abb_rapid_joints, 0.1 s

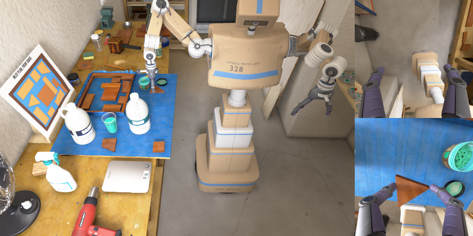R joints 43 142 -69 137 -55 15 -89, 58 -539 105, 0 0 -100, -100 -9 0, 72, tips 0 -46 146, 0 43 147. L joints 135 -5 -147 52 -78 70 -140, 470 199 284, 0 0 -100, 0 -100 0, 126, tips 0 75 146, 0 -74 147. Torso joints 533. Base. Camera 1237 -352 1056, -69 -3 -72, -1 100 -3
T_ROB_R: MoveAbsJ [42.9,142.2,-69.4,136.5,-54.7,15.3,-88.9], vmax, fine, tool0;
T_ROB_R: g_MoveTo 71.8;
T_ROB_R: Set_thumb [0.0,-45.6,145.9];
T_ROB_R: Set_index [0.0,42.8,146.7];
T_ROB_L: MoveAbsJ [135.2,-5.3,-147.2,52.1,-77.9,70.2,-139.7], vmax, fine, tool0;
T_ROB_L: g_MoveTo 126.1;
T_ROB_L: Set_thumb [0.0,74.5,146.0];
T_ROB_L: Set_index [0.0,-74.1,146.5];
Set_torso [533.3];
Set_base [0.0,0.0,0.0];

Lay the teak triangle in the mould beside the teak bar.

T_ROB_R: MoveAbsJ [41.9,139.6,-68.1,131.0,-56.0,17.3,-79.2], vmax, fine, tool0;
T_ROB_R: g_MoveTo 56.9;
T_ROB_R: Set_thumb [0.0,-42.5,145.8];
T_ROB_R: Set_index [0.0,37.8,146.5];
T_ROB_L: MoveAbsJ [135.3,-5.4,-147.4,52.0,-77.8,70.4,-139.7], vmax, fine, tool0;
Set_base [-0.1,0.2,0.0];
